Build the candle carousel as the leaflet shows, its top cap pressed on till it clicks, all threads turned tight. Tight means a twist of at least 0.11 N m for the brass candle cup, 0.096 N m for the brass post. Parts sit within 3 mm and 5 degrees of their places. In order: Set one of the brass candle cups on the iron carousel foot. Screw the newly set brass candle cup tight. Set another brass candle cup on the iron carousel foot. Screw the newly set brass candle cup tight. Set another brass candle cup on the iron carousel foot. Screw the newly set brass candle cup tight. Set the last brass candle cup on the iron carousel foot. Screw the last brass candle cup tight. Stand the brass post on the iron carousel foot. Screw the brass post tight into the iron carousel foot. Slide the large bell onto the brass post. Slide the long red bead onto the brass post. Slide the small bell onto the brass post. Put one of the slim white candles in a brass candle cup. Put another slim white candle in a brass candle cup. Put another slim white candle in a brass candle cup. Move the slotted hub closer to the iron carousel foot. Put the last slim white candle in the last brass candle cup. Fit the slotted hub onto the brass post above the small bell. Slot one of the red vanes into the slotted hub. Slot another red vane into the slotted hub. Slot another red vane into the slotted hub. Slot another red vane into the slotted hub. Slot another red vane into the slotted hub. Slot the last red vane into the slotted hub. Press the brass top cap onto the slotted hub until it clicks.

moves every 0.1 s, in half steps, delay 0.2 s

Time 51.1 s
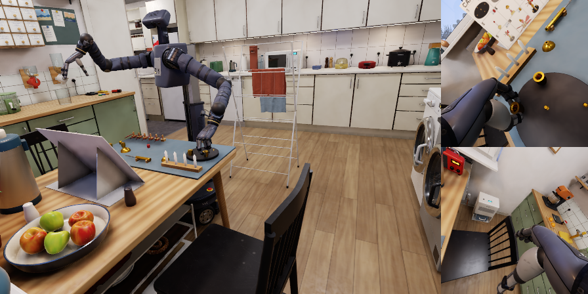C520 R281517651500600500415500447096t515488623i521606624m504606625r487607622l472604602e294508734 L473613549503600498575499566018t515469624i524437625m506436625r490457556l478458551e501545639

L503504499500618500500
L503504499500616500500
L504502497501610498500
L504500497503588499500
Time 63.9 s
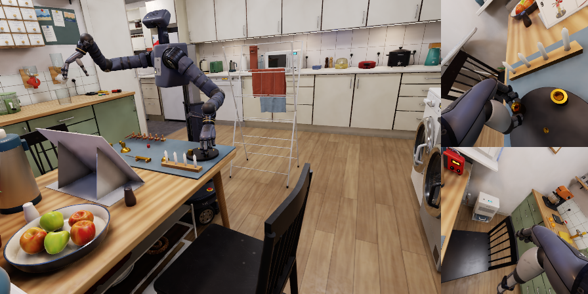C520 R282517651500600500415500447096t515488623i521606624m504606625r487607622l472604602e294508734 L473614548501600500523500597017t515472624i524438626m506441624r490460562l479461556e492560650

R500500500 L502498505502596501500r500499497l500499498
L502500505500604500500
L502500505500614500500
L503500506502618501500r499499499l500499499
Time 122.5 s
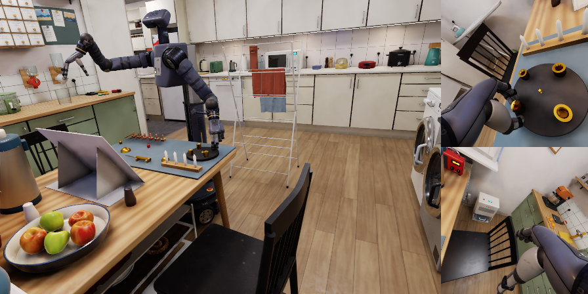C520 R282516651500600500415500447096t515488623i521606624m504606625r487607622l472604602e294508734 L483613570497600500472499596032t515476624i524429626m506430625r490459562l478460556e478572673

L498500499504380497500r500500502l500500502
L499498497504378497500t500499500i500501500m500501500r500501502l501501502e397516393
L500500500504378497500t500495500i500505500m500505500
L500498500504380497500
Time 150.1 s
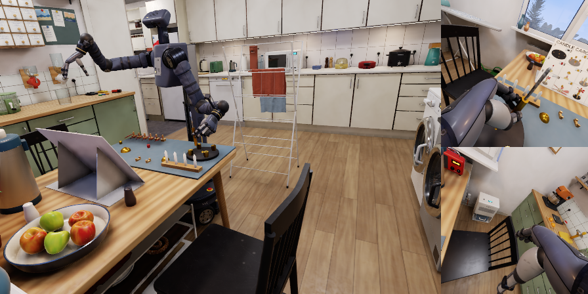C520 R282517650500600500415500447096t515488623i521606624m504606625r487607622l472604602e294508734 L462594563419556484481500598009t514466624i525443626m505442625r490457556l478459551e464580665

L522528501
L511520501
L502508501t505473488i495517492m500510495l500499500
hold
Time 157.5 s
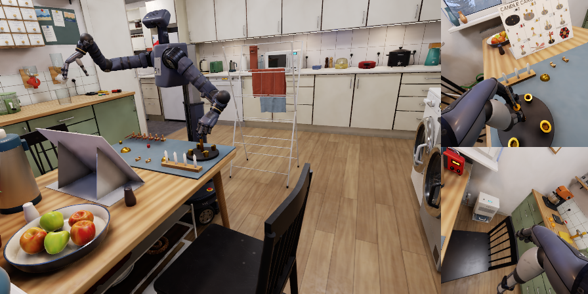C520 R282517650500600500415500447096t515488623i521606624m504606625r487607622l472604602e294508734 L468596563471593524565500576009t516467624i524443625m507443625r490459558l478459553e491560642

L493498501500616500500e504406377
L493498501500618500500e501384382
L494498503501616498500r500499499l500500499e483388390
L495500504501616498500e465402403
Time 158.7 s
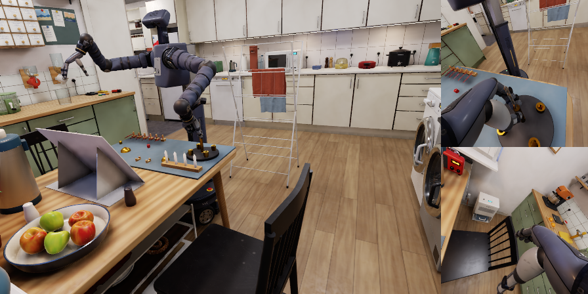C520 R281517651500600500415500447096t515488623i521606624m504606625r487607622l472604602e294508734 L467596564536593510526500403010t514468624i523443626m507443625r490457556l478458551e482519597

L505502496500384500500t500503500i500493500m500494499r500502502l500501501
L508502498498384499500t500501500r500502506l501502505e555534565
L508500498498384499500r500500505l501501504
L507498499500384500500i500499500r500501503l501502504e561558612
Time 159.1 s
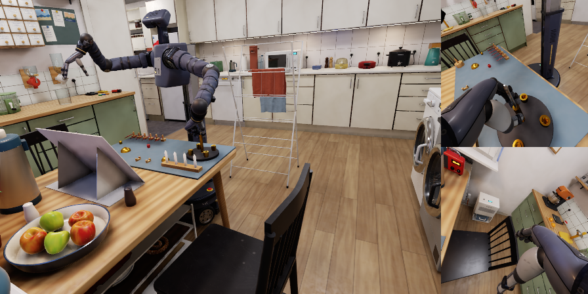C520 R282517650500600500415500447096t515488623i521606624m504606625r487607622l472604602e294508734 L467596563521593531582500443019t515472624i524438626m506438625r490458556l478459551e487525603

L508498502500384500500m500500501r500500502l500501504e547586634
L508500502498384499500r500500502e532584644
L507500504498384499500m500501500r500500502l500499503e513580645
L506500506498384499500r500500502l501500502e503566643
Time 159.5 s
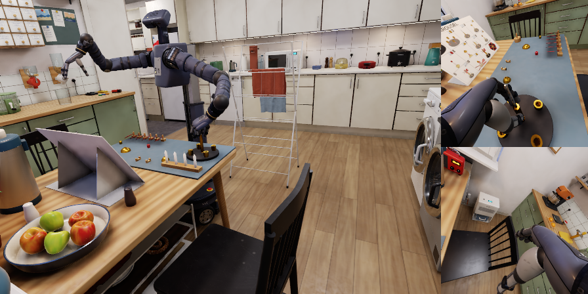C520 R282517650500600500415500447096t515488623i521606624m504606625r487607622l472604602e294508734 L468596563491593537597500524023t515472624i524435626m506434625r490459562l479461557e499537624

L503500506498384499500r500500502e497548638
L501500507497390501500r500500502
L498500508497398501500
L496498507497404501500e460544576
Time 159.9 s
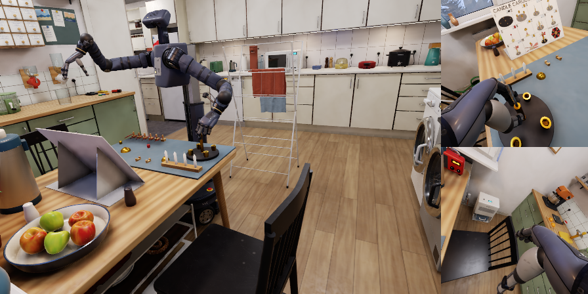C520 R282517651500600500415500447096t515488623i521606624m504606625r487607622l472604602e294508734 L469596563467593518546499589022t515472624i524435626m506435625r490459565l479461560e501550654

L495498504498408499500e436566554
L495500504500410500500i500502500m500502500e423574532
L494500503500406500500t500497501i500506500m500505500
L493500505500398500500
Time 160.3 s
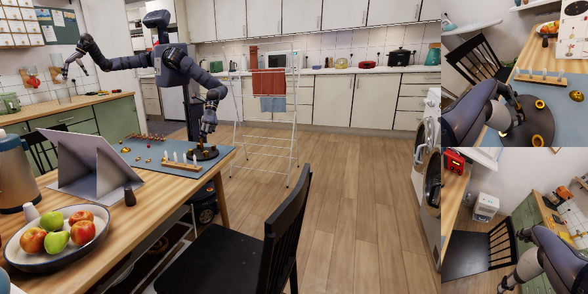C520 R282516651500600500415500447096t515488623i521606624m504606625r487607622l472604602e294508734 L469596564464593491476500597022t515472624i524435626m506435625r490459566l479461560e494559671

L494498503498418499500t500496500i500506500m500505500
L495498502499460497500t500494500i500506500m500505500
L498500499501490498500t500499500i500506500m500505500
Li500503500m500505500
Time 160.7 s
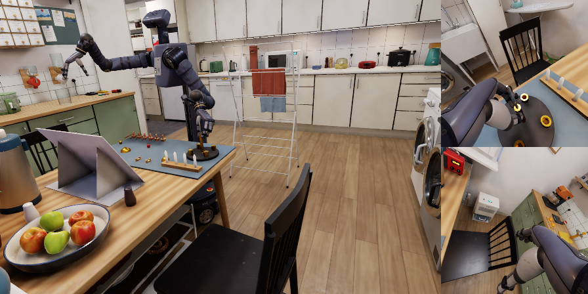C520 R282517651500600500415500447096t515488623i521606624m504606625r487607622l472604602e294508734 L468596564476592470421500561014t515469625i524441626m506440625r490459566l479461560e472576671

L501502498502528501500i500501499m500503500
L500504496503570499500t501489497i499505498m500502499l500499499e594442520
L503502495501594498500t502482495i498508497m499504497r500500497l500500497
L503500495500596500500t502479493i498511496m499507496
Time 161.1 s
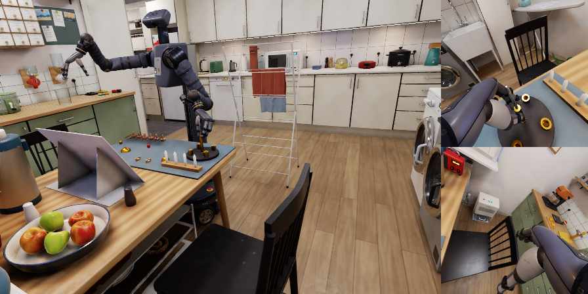C520 R282517651500600500415500447096t515488623i521606624m504606625r487607622l472604602e294508734 L468596564476593471423500563011t515470625i524444626m507445626r490459566l479461560e472576671

L503500495499592502500m499508496r500500497l501500497
L501502494501590503500i497511496r500500497l501499497e580408455
L500502496502590501500t501482494
L500500496500592500500r499500497l500500498e518476423
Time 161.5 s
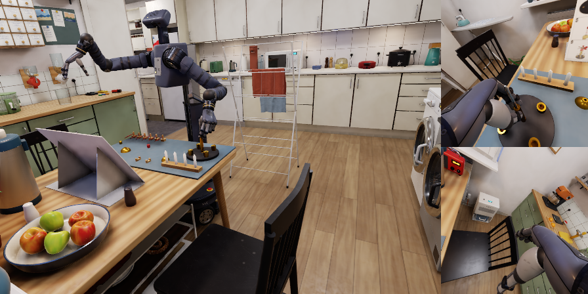C520 R282516651500600500415500447096t515488623i521606624m504606625r487607622l472604602e294508734 L468596564464593492480500598008t515466624i525444626m506443625r490459563l479461557e497555670

L498500495500598500500m500509495r499500497l500500498e492506407
L497500494499606502500
L494500494499612502500r500499497l500499498
L493500496500616500500
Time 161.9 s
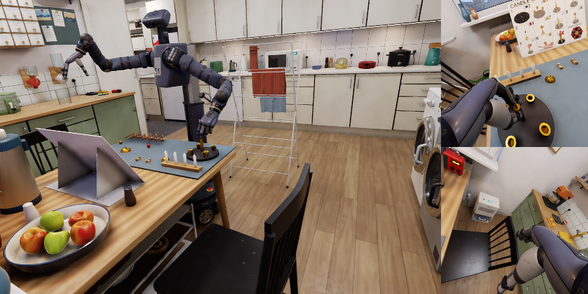C520 R282517651500600500415500447096t515488623i521606624m504606625r487607622l472604602e294508734 L468596563467593517545499589008t515466624i524444626m506443625r490459559l479460554e502548654

L492500498500618500500
L493500501500616500500r500499499l500499499e458448369
L492500502501616498500
L494500503501616498500e448438396
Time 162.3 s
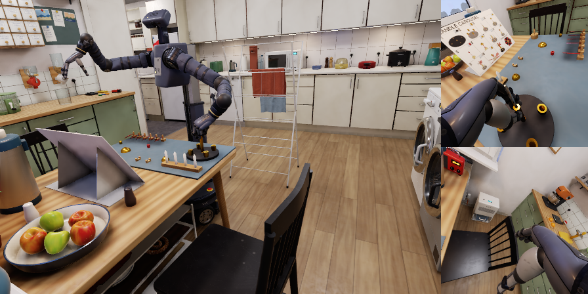C520 R282516650500600500415500447096t515488623i521606624m504606625r487607622l472604602e294508734 L468596563490593536597500526008t514466624i524444626m506443625r490459557l478459552e497542626

L494498503500616500500e454424410
L494498506500616500500e459424429
L496498507500616500500e464424446
L498500508500608500500e473438462
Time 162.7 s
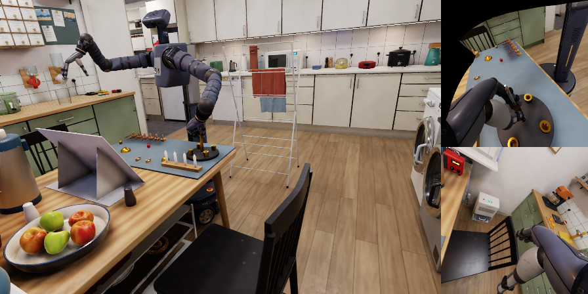C520 R282517650500600500415500447096t515488623i521606624m504606625r487607622l472604602e294508734 L467596563521593531583500444008t514466624i524444626m506443625r490458556l478459551e487528604

L499500506500570500500
L501500503t504484495m500511495r500499499
L502500501500504500500
hold
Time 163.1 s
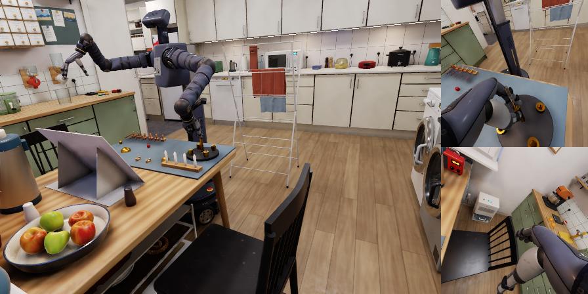C520 R281517650500600500415500447096t515488623i521606624m504606625r487607622l472604602e294508734 L467596563536593509525500403007t513466624i524444626m506442625r490458556l478459551e481516596

hold
L502500501500500500500t506483495
hold
hold
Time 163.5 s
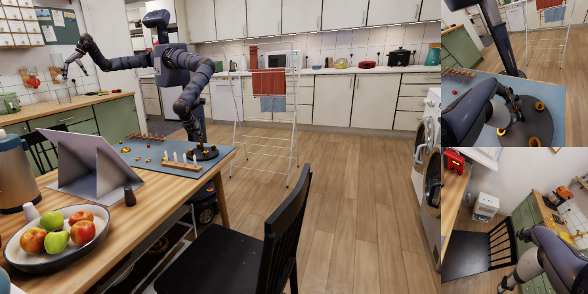C520 R282517650500600500415500447096t515488623i521606624m504606625r487607622l472604602e294508734 L467596563536593509523500403008t512466624i524444626m507442625r490457556l478459551e481516595

hold
L502500501498494499500t505486495i498510496m499510495
L503500499498484499500t502494498i499504498m499504498
L504500497498446499500t500501500i500499500m500499500
L505500496498406499500t500502500i500498500m500498500
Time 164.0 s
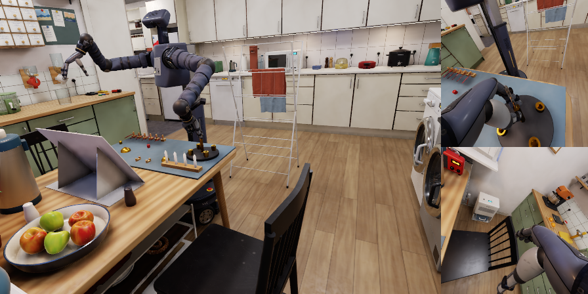C520 R282517650500600500415500447096t515488623i521606624m504606625r487607622l472604602e294508734 L467596563536593510525500403008t513466624i524444626m507442625r490457556l478459551e481516595

L505502496499386502500t501503500i500497500m501498500e534538537
L505504496499382502500t501504500i500496500m500497499
L506502497500384500500t501505500i499492500m500494499r500501504l500500502
L507500499500384500500t501503500m499496499l500501503e566554600
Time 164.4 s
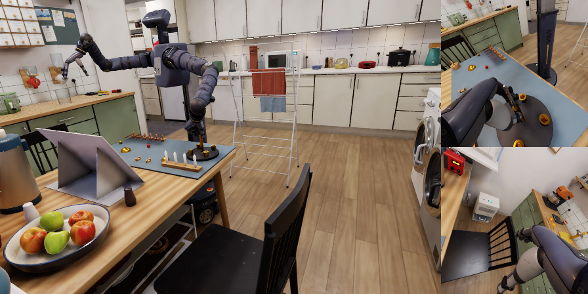C520 R282517650500600500415500447096t515488623i521606624m504606625r487607622l472604602e294508734 L468596563523593530580500439014t513468624i524441626m507438626r490457556l478459551e485522600

L507500499498384499500t502501500r500502507l501502506e559576624
L508500502498384499500r500501504e546586640
L508500502498384499500i500500499l500500503e529584646
L509498505498384499500r500500502l500500502e512578648
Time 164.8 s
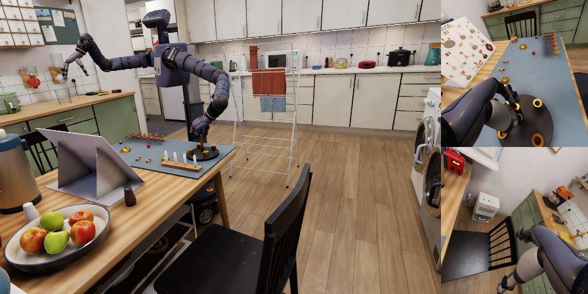C520 R282517650500600500415500447096t515488623i521606624m504606625r487607622l472604602e294508734 L468596563493593537598499520023t514472624i523434626m506434625r490459561l478460556e497533619

L506498506497382501500r500501503e495568646
L503500506497384501500r500500502e489548636
L501498507497392501500r500500502l500500501
L498498508498400499500e472536592
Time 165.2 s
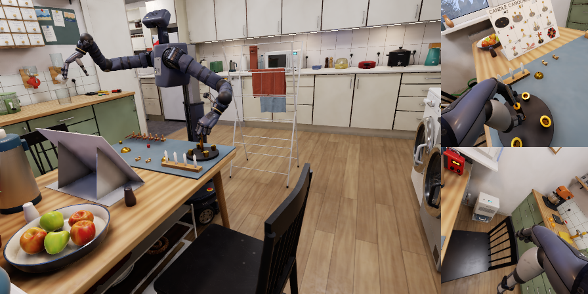C520 R282516650500600500415500447096t515488623i521606624m504606625r487607622l472604602e294508734 L469596563468593519549499587023t515472624i523434625m506434625r490460565l478461558e501549649

L496498507498406499500e451554569
L495500504497410501500e439562548
L495500504499412502500t500497500i500502500m500502500
L495500504500408500500t500495500i500503500m500504500
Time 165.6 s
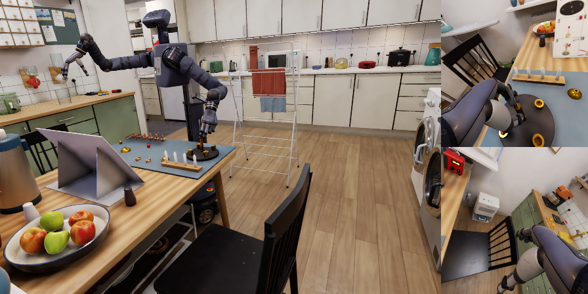C520 R282517651500600500415500447096t515488623i521606624m504606625r487607622l472604602e294508734 L469596564464593493479500598023t515472624i523434625m506434625r490460566l478461559e495558669

L495500504501402498500
L494500503500426500500t500496500i500503500m500504500
L496500500500466500500t500501500i500503501m500504501
L500500500501492498500t501501500i500503501m500504501
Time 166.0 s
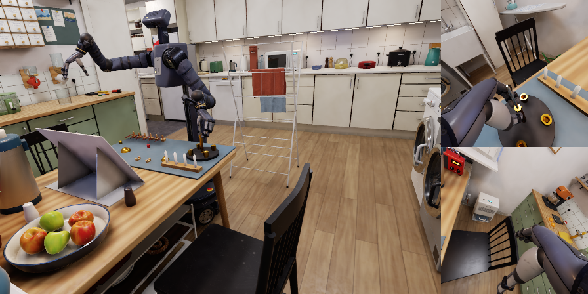C520 R282516651500600500415500447096t515488623i521606624m504606625r487607622l472604602e294508734 L468596564475592471423500564016t514469625i523437625m506438625r490460566l478461559e475574672

L503500499i500505500m500505500
L501502498501532498500i500506500m500506500
L500502496503574499500i500506500m500506500
L503500495502596501500m500500499
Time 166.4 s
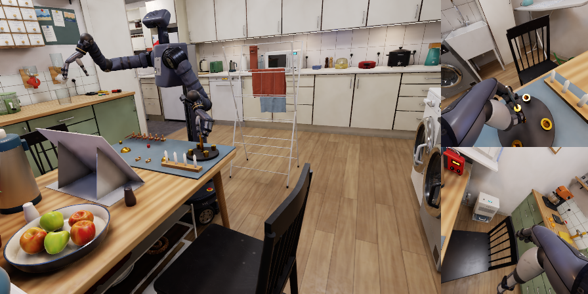C520 R282516651500600500415500447096t515488623i521606624m504606625r487607622l472604602e294508734 L468596564478593469420500560013t515470625i524442626m506443626r490460566l478461559e469578670

L503500495501600503500t500492498i499504498m500503498r500500499
L500500496499596502500t501486496i498507496m500506496r500500497l501500498
L498500495499594502500t501482494i498510495m499508496
L497500496499594502500m499509496r500500497l501499497e553434433
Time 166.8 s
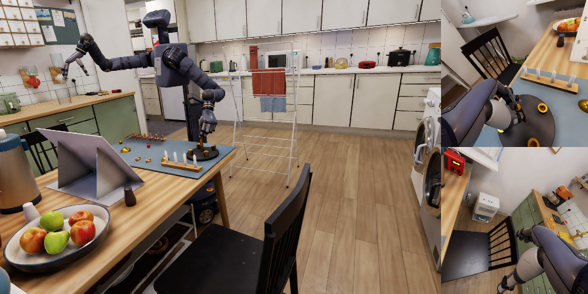C520 R282516650500600500415500447096t515488623i521606624m504606625r487607622l472604602e294508734 L469596563464593491474499597009t515468624i524443626m506445625r490460565l478461559e491562671

L497498496500598500500r500500497e511484415
L496498495500606500500t502485495l500500498
L493498496501612503500r500500497l500500498
L492498498501616503500
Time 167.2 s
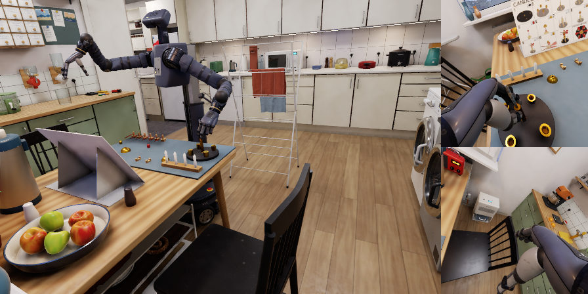C520 R282517651500600500415500447096t515488623i521606624m504606625r487607622l472604602e294508734 L468597563467593516543499590008t514466624i525443625m506444626r490460562l479460556e502549658

L491498500502616501500r500500497l500499498
L492498502500616500500
L492498502500618500500t503487496i497509497m500509496r500499498l500499498e453446378
L493498505501618498500t503485495i497510496m500510495l500499498
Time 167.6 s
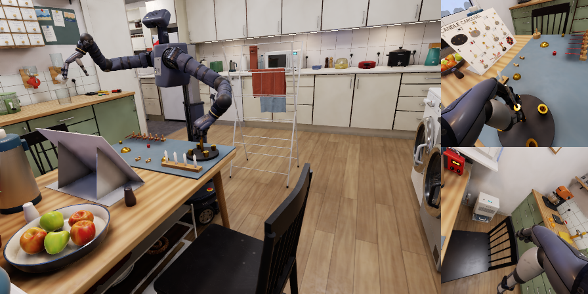C520 R282517650500600500415500447096t515488623i521606624m504606625r487607622l472604602e294508734 L468597563489593536596500528008t514467624i525443625m506444626r491460559l479459553e498543630

L494498506501616498500r499499499e452432405
L496498507500616500500i498510496r499499499e458420419
L498496508500616500500e460418432
L500496509501616498500e468430455
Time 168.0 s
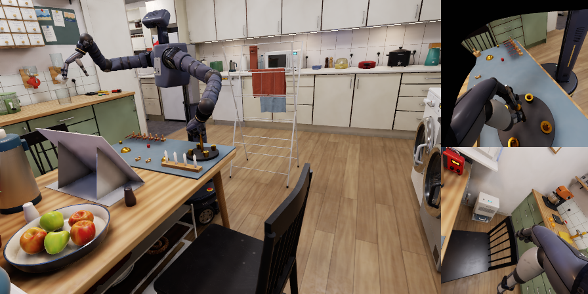C520 R282517650500600500415500447096t515488623i521606624m504606625r487607622l472604602e294508734 L467597563520593531584500446008t515467624i524443626m507444626r490459557l478458551e488531606

L502498508501594498500t502492498i498506498m499506497e481452473
Lt501500500i500501500m500501500
L504498500500488500500t501502500i500499500m500499500
L506500497498432499500t501503500i500497500m500498500
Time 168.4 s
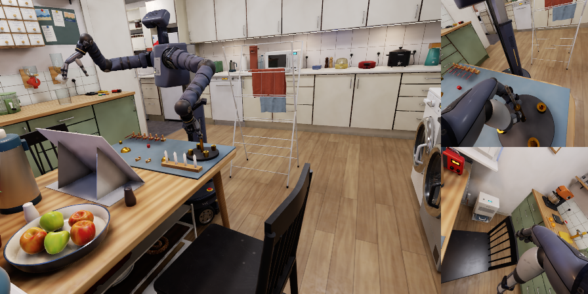C520 R281517650500600500415500447096t515488623i521606624m504606625r487607622l472604602e294508734 L467596563536593510527500404009t513467624i524443626m506443626r490458556l478458551e481517596

L506502494498396499500t501504500i500496500m500497499e525534530
L506504494500384500500t501505500i500493500m500493499r500500502l500501501e535536540
L506504497500382500500t501502500m500494498r500500504l500502503e551536560
L505502498500382500500r500501503l501502506
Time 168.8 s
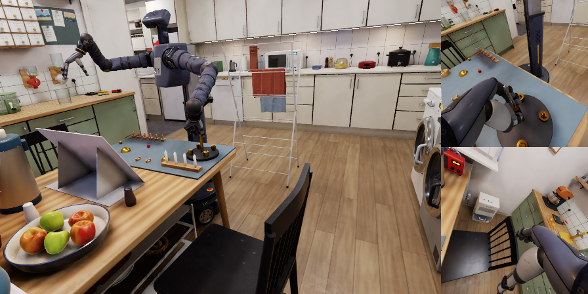C520 R282516650500600500415500447096t515488623i521606624m504606625r487607622l472604602e294508734 L468596563527593526571500430017t514470624i524439626m507438626r490458556l478458551e484521599

L504500500498384499500m500499500r500501506l500500504e565564609
L506500501498384499500t500500501m500501501l500500503e554588633
L510500503497382501500r500501505l500500502e539592645
L511498504497382501500m500501500r500500502e525578649
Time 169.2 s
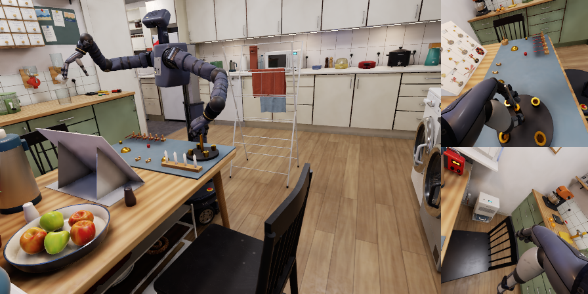C520 R282517650500600500415500447096t515488623i521606624m504606625r487607622l472604602e294508734 L467597563494593537599499517023t515472624i524435626m507434625r490460563l478460557e498535622

L509498505498382499500r500500502e510566647
L506498506498382499500l501500501e490562641
L503498506497386501500e482548627
L502498505497394501500
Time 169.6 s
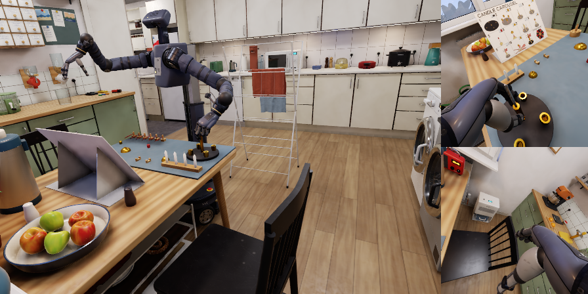C520 R282517650500600500415500447096t515488623i521606624m504606625r487607622l472604602e294508734 L468597563471593523561499580023t515472625i524434626m507435625r490460566l478460558e501547644

L499498506497402501500l500501501e463542583
L499498506497408501500
L497500505500412500500e430566539
L495500504500412500500t500494500i499507500m500505500
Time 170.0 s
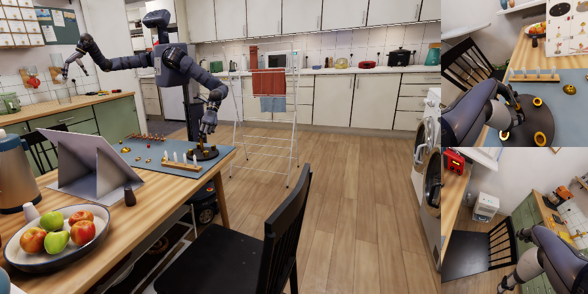C520 R282516651500600500415500447096t515488623i521606624m504606625r487607622l472604602e294508734 L469596564463593496489500599023t515472625i524434626m507435625r490460566l479461559e497556667

L495500504498404499500
L495500504499406497500t500494500i500507500m500505500
L495498502501440498500t500499500i500507500m500505500
Li500507499m500505500
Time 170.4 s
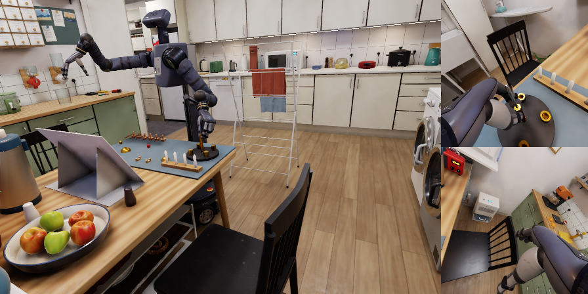C520 R282516651500600500415500447096t515488623i521606624m504606625r487607622l472604602e294508734 L468597564473592473430500571014t514468625i523440626m507439625r490460566l478461560e478572673

Lt501500499i500502499m500506500
L502500501500500500500t502493498i499504498m500502499
Lt502485496i498506498m499503498r500500497l501500498
L500500500500510500500t502480494i498509497m499504496
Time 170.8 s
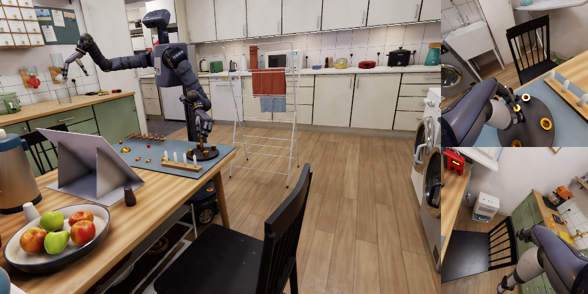C520 R282516650500600500415500447096t515488623i521606624m504606625r487607622l472604602e294508734 L468596564478593469418500558011t514470625i524444626m507444626r490460566l478461560e468578670

L502500497500548500500i498510497m499506497r500500497l501500497e570462518
L505500496500586500500r500500497l501500497
L506500494500598500500t503481494i498510496m500508497r500500497
L506500494500596500500m500508496r500500497l500500498
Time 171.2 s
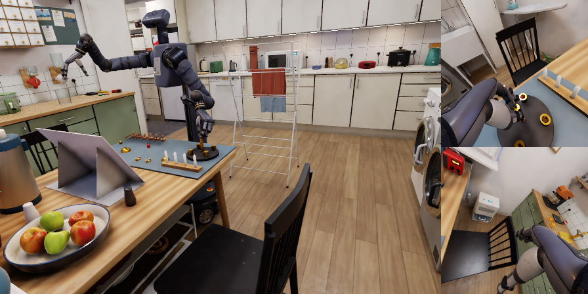C520 R281517651500600500415500447096t515488623i521606624m504606625r487607622l472604602e294508734 L468596564472593475434500575008t513466624i524445626m506443625r490460563l479461557e473575671

L503500495500594500500r500500497l500500498e597400462
L501500494502594501500l500499498e567422441
L501500494501594503500r500499497l500499498e535456425
L499500493499600502500e503492408
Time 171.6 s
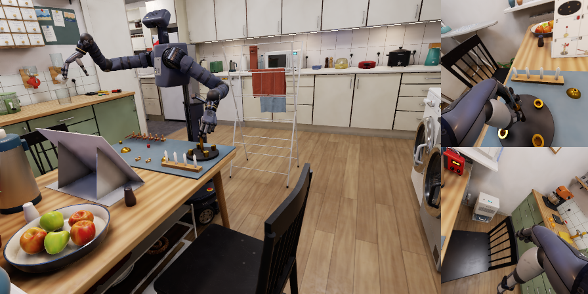C520 R282517651500600500415500447096t515488623i521606624m504606625r487607622l472604602e294508734 L468597564463593500498499600007t514466624i525444626m506442625r490460560l479461554e498554668

L497500494499608502500
L494500494499614502500t502483494i496511496r500499499l500499499
L493500496500618500500
L492500498500618500500
